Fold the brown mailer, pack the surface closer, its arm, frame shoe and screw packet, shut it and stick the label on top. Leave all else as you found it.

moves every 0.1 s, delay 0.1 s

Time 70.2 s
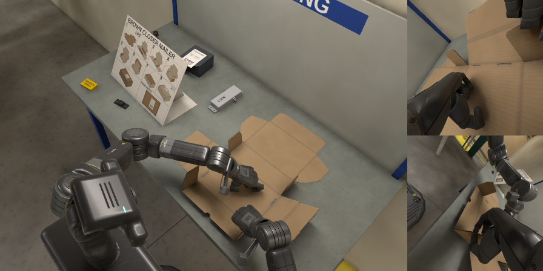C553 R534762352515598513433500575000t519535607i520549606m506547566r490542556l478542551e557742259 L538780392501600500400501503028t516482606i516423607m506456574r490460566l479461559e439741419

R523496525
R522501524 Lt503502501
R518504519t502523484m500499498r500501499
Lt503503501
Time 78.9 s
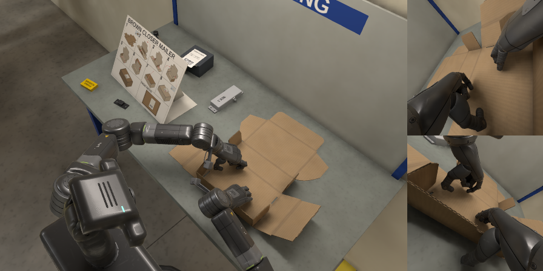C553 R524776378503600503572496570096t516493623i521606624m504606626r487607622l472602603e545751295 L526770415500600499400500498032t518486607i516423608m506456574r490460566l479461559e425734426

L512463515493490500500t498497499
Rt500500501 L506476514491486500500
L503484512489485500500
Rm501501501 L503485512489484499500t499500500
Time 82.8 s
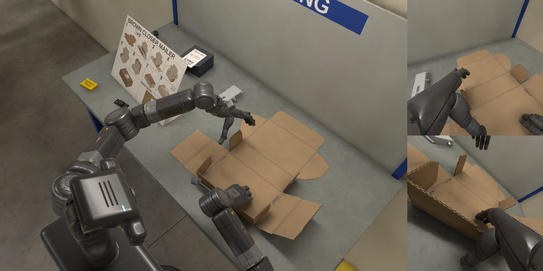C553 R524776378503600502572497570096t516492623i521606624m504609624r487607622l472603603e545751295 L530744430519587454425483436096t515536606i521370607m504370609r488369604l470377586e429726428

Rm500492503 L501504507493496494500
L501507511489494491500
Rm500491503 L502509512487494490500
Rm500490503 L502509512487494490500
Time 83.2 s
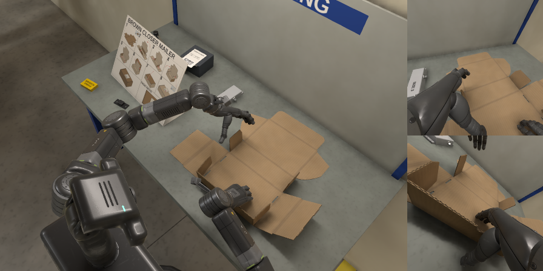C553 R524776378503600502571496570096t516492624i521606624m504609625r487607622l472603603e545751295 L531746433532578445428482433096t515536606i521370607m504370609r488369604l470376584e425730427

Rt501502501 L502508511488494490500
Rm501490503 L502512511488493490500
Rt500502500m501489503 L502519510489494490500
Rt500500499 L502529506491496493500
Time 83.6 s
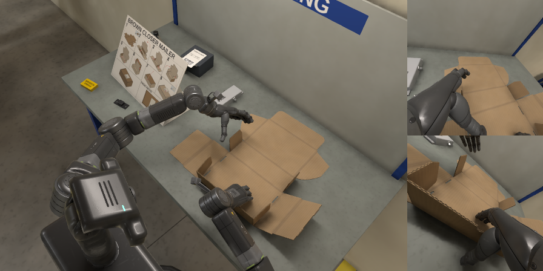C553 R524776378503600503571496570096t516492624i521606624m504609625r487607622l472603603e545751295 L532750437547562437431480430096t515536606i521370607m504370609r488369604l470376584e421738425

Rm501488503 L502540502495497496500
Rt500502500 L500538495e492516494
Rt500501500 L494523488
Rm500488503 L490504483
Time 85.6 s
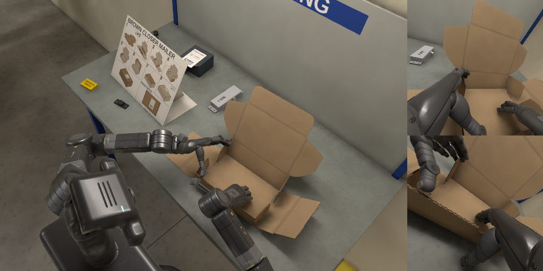C553 R524776378503600503571496570096t516492623i521606624m504606625r487607622l472603603e546751295 L512757409566559453441501419096t515536606i522370607m508372609r487368603l470376584e390748418

L503507499497500502500m493501500r500512507
Lm492500500
Rm498494503 Lm491499499r502510506
hold
Rm498494502 Lt500499502i499502502m492501501r503508506l501502503
L502507500499501501500t500497504i499501501m495499500r502506506l501503504
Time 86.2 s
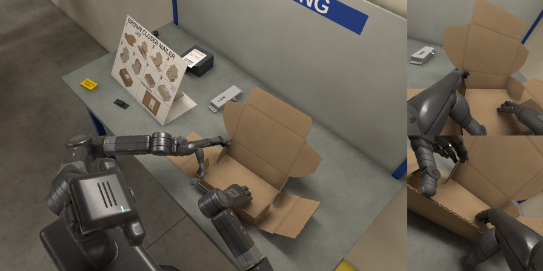C553 R523776378503600503571495570096t516492623i521606624m504605626r487607622l472603603e546751295 L512757409566559454442502419096t515536606i522370607m507372609r485370604l470376584e390748418

Rm498495502 L502509502502501498500t500497502i500502501m496500500r502505505e495500498
L502509503503500498500t500494504i500504502m496503501r502505504
L502507503501500499500t499492505i500506503m496505502
L502505502
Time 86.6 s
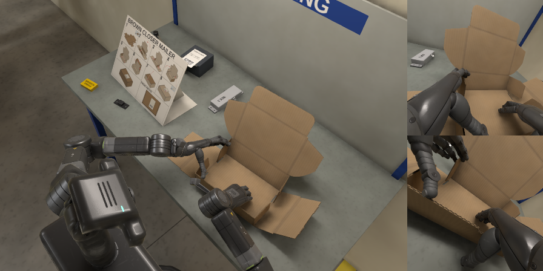C553 R523776378503600503571495570096t516492623i521606624m504606626r487607622l472603603e546751295 L512758410568559457442508419096t518534608i521373609m508371609r485370606l471379588e388748417

Rm499496502
Lt497497502i500499500m496502501r503507505l501502502
Rt500497500 Li500498499
Rt500496500m498496501
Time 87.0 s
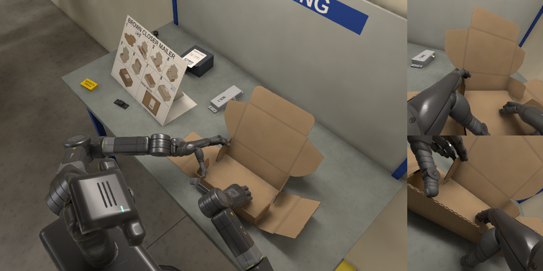C553 R524776378503600503571496570096t516492623i521606624m504605626r487607622l472603603e546751295 L512758411568558456442508419096t519533610i521376611m508372610r485370607l471380589e388748417

Rm498497501 L503506500
Rt500498500
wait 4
Rt499501500m498497502
hold
hold
Rt500501500m499498503
hold
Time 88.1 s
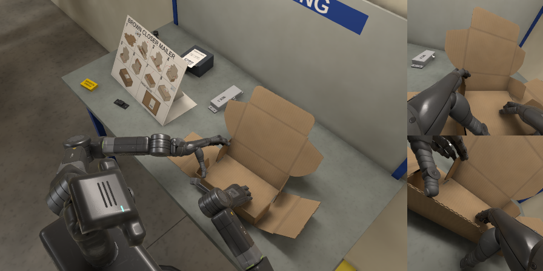C553 R523776378503600503571496570096t515489623i521606624m504606626r487607622l472603603e546751295 L512758411569558457442508419096t519533610i521375610m508372610r485371607l471381590e388748417

Rt500502500
Rt501500500
Rt500499500
hold
hold
Rm498499502
hold
hold
Rm498499501
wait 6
Rm498499502
hold
hold
Rm499500502
Rt501500499
hold
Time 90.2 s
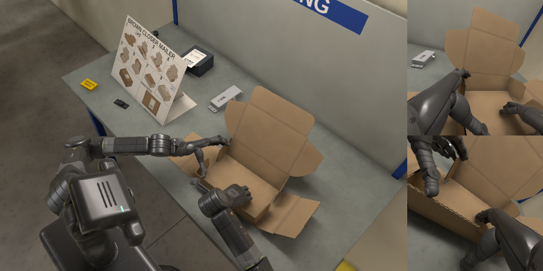C553 R523776378503600503571496570096t515488623i521606624m504606625r487607622l472603603e546751295 L512758411569558457442508419096t519533609i521375610m508372610r485371607l471381590e388748417

hold
Rt500500501
Rt499499501
hold
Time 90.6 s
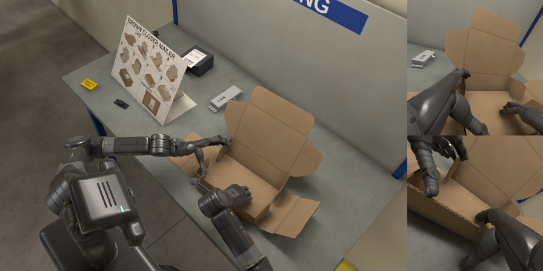C553 R523776378503600503571496570096t515487623i521606624m504606625r487607622l472603603e546751295 L512758411569558457442508419096t519533609i521375610m508372610r485371607l471381590e388748417

Rt500501500
Rm498500502 Lm497501501
R503513498495500505500 L502504499497499503500t496498501i500499500r503505503l500499499
R504515498494500506500 L501500497493496505500t496501499i500497498m497499499r503502500l499497497
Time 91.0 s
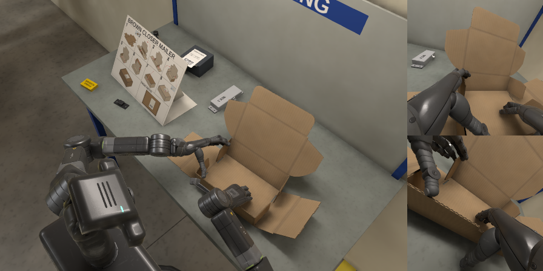C553 R523776378503600503571496570096t515488623i521606624m504606625r487607622l472603603e545751295 L512758411568559457442507418096t518532610i521375610m509372610r486371607l471381590e388748417

R504516498493500507500 L499499494492495505500t497503497i500496497m497498498r502499498l498495494
L498502492493497504500t499505496i500496497r502499497l498495494
Rm499500502 L497505492t500503497m496500499l499497496
Rt499501500 L496507493499500501500r502501500
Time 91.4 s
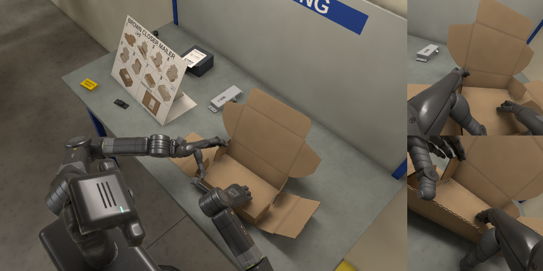C553 R523776378502600502571497570096t515488623i521606624m503606625r487607622l472603603e545751295 L510757408568558455446498416096t515536606i522371607m509368607r486368603l469376585e389749417

L498506495m495502501
Rt500502500 L500504498r502502502
L502503500499500501500m494503502r502503502
Rt500502501 Lm493503502
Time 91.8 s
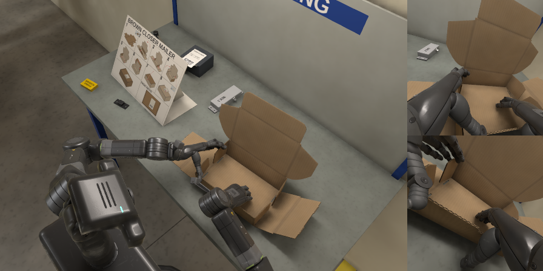C553 R523776378502600503571497570096t515490623i521606624m504606625r487607622l472603603e545751295 L509758406568559456446500416096t515536606i522370607m508368607r486367603l470377585e387749416

Rt500502501m500501502 Lm493503502r503504502
Rt500504501 Lm492503502r503504502
Lm492503502r503504503
Rt501502500 Lm491503501r504503503
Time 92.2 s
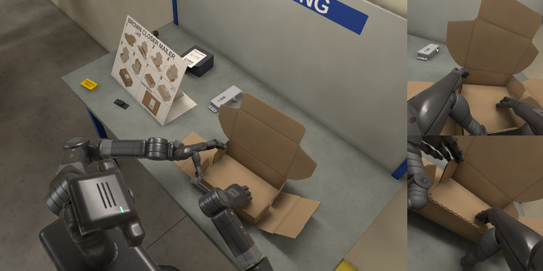C553 R523776378502600503571497570096t515492624i521606624m504606625r487607622l472603603e545751295 L509758406568559456446500416096t515536606i521370607m507370608r486369604l470376585e387749416

hold
Rt501501500 Lm491502501
Rt500502501 Lm491502501r505503502
L503505501499500500500t500497503i500503503m494504503r503506504l501502503
L503506503502500499500t500499502i500501501m497501501r502506505
Rt500501500 L503507504504499498500t500496503i500502501m498501500r502505504
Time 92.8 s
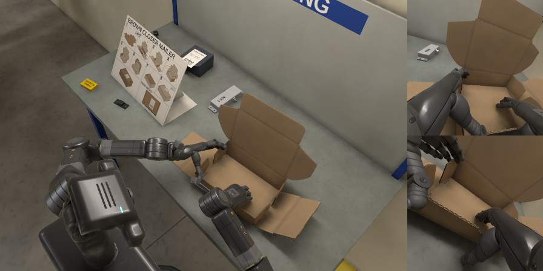C553 R523776378502600502571497570096t516494624i521606624m504606625r487607622l472603603e545751295 L509758406569559457446502416096t515535607i521372608m506371610r486370605l470377586e387750416

L503506505503499498500t500493505i500504502m498502501
Rt500501500 L502505505501500499500t500492506i499505503m497503501
L502504504500500500500
L503504503t498492505m497503501
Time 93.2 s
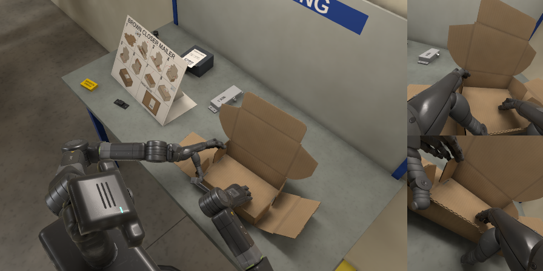C553 R523776378502600502571497570096t516494624i521606624m504606625r487607622l472603603e545751295 L509759408571559460446507416096t518532610i521376611m507373610r486372607l471379588e386750415

Rt499496500m500502503 Li500502502m497503502
Rt499495500 Lt497493504
Rt499494499
R503517497494500506500m499503502 Lt497494504i500501501m497503502
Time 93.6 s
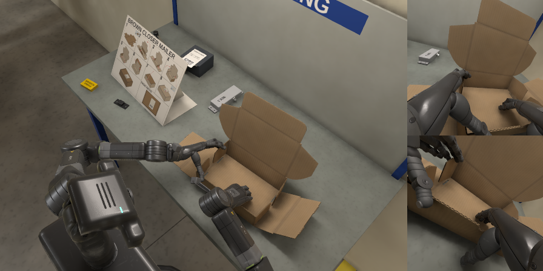C553 R524776378502600502571497570096t515490624i521606624m504606626r487607622l472603603e545751296 L509759408571558460446507416096t519529612i521378613m507373611r486372607l471379588e386750415

Li500501501
R503512497t500503501i500493501m499498501r500497500l500497502 Lr502504503l501502503
R506493496494497505500t500508501i500487501m500492500r500491500l500493504 Lt496500500i500499499m497502501r501507505l501504505
R510472496495494505500t500511501i500485501m499488500r500488500l500490505
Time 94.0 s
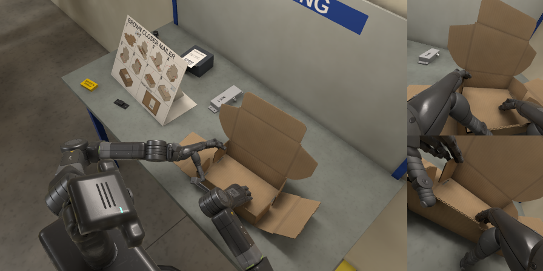C553 R523776378502600502571498570096t515489623i521601625m505606626r488605622l472601604e546751295 L509759408571558460446507416096t519527614i521379614m508374612r486373608l471380589e386750415

R511452497498493503500t500512500i500488500r500489500l501490504e514474505 Lr501506504
R508445496500493501500t500512500i500495500m500490499r500489500l501490503e514471507 Lt497499500i500498499
R508445495500493500500t500510500i500495500m500489500r500490500l500497501e513471506 Lt497500500i500498499m496500500
R511448494500491500500m500495500r500495500l500497500e517465499 Lt497500500
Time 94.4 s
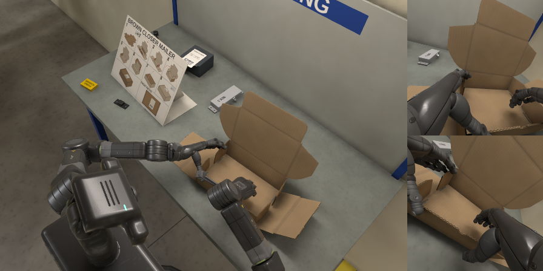C553 R527757377500600500564500577070t515504624i521588625m504592625r488590622l473588609e552740297 L509758408571559460447508416096t518530612i521377612m508375612r486374610l472383592e386750415

R518456489501488500500i500497500m500495500r500497500e522465484 Lt497498501
R526465483501485500500t500506500i500497500m500499500l500498500e521474471 Lt497498501
R530478478500483500500t501515499i500493500m500496500
R531486476500481500500t500503500i500498500m500499500r500499500 Lt497498501
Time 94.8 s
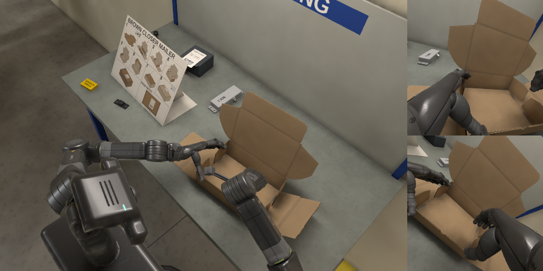C553 R535740371501600500549499587058t515511624i521584625m504586625r488586622l473587609e560729288 L509758408571558461447508416096t518532611i521377612m508375612r486374610l472383592e386750415

R531492476500481501500t500495500i500502500m500499500
R532492476500481501500
R533492476500482500500
R532492476500482500500
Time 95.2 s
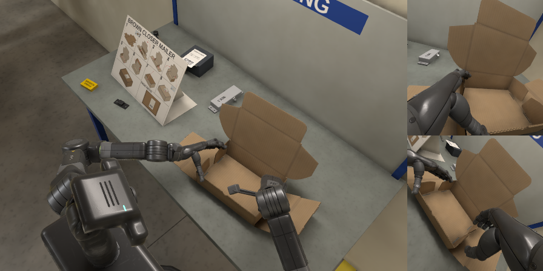C553 R548736361500600500523500597059t515510624i521584625m504584625r488585622l472587609e563728271 L509759408571559460447508416096t518532611i521377612m508375612r486374610l472383592e385750415

R532492476500481500500
R532493476501481500500
R533498476502482500500 Lt497497501
R533504477503482501500
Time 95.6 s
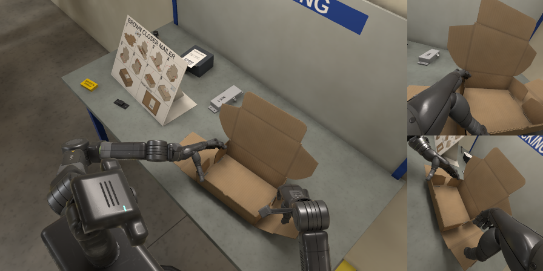C553 R561733351500600501497499600060t515509624i521584625m504584625r488585622l472587609e563727260 L509759408571559460447508416096t518532611i521377612m508375612r486374610l472383592e385750415

R533512477504482502500
R533519478506482502500 Lt498494504i500502501m496502501r502500499l499496496
R533526479508483503500 Lt498493505
R533530480509484504500 Lt498492505i500502501
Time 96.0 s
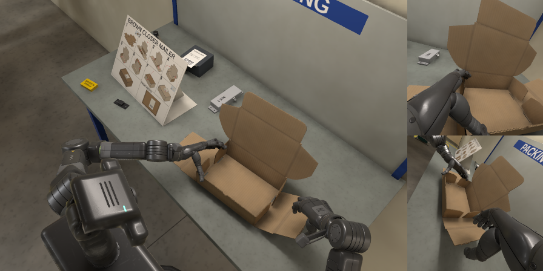C553 R575739342496600508472491595060t515509624i521584625m504584625r488585622l472587609e561730253 L509759408571559460446507416096t518531611i521377612m508375612r486374609l471381590e385750415

R532531480510485504500 Lt497495503r502506505l501503503
R532532480510485504500 Lt497497502i500499500m496501501
R532532481509485503500 Lt497498501
R529530483508486503500 Lt497499500
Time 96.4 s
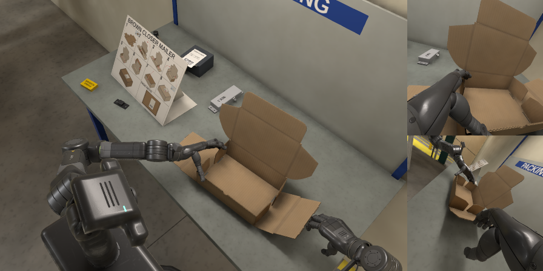C553 R588752334486597521453475585060t515509624i521584625m504584625r488585622l472587609e559735254 L509758408571559460446508416096t518529613i521378613m508375613r486374610l471382592e385750415

R518518490505491502500 Lt497500500i500499499m496500500
Lt497500500
Li500498499
R499499501500500499500 Lt497499500
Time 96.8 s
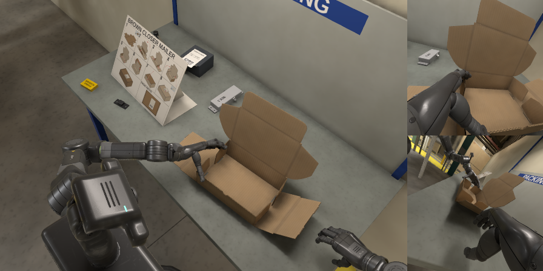C553 R594758330481595525445468577060t515509624i521584625m504584625r488585622l472587609e559735257 L509758408571559461447508416096t518531612i521377612m508375613r486375611l472383592e385750415

hold
R500500500 Lt497500499
Lm496500499
R499502501 Lt498498502m496500500r501500498l499496496
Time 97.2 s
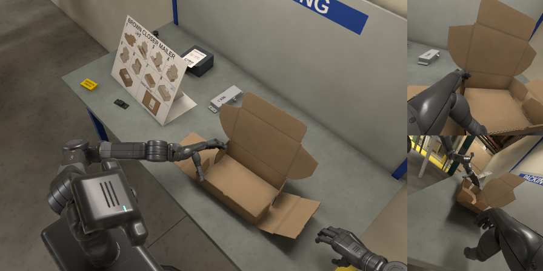C553 R594758330482595526445469577060t515509624i521584625m504584625r488585622l472587609e559736257 L509758408571559461447508416096t517534610i521375612m508375613r486374611l472383592e385750415

R496512503499500499500 Lt498497502
R493523505498500499500 Lt498495504i500502501
R491529506498500499500 Lt497496503m496502501r501507505l501504504
R490527508 Lt497496502i500501500r501506505l501504504
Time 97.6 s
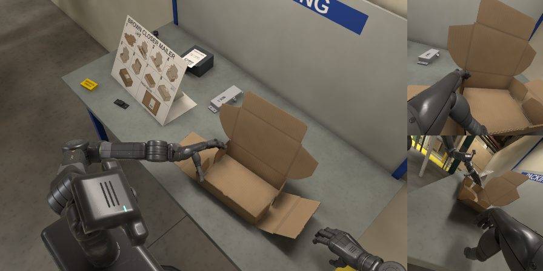C553 R592765331483596524445470578060t515509624i521584625m504584625r488585622l472587609e558739257 L509759408571559460446508416096t518533611i522376612m508374612r486373608l471379589e385750415

R482517515505500504500 Lm496502501r501507505l501504504
R475505522512500509500e490517497 Lt497498501
R476497521515501510500 Lm496500500r501500499l499495495
R481494516514500510500 Lt497496503
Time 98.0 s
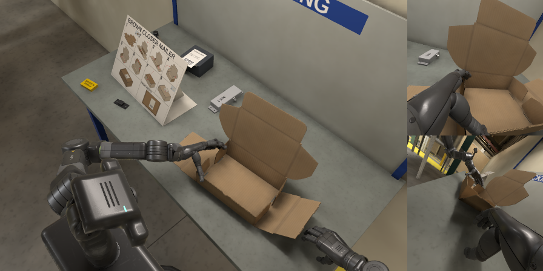C553 R584770338476591534447459574060t515509624i521584625m504584625r488585622l472587609e554746256 L509759408571559461446508416096t518533611i522377612m508375613r486375610l472384593e385750415

R484493514514500510500 Lt497496502m496501500r501506504l500501501
R484493514514500510500 Lt497497501
R484493514513500510500 Lt497498501m496501500
R485493514512500509500
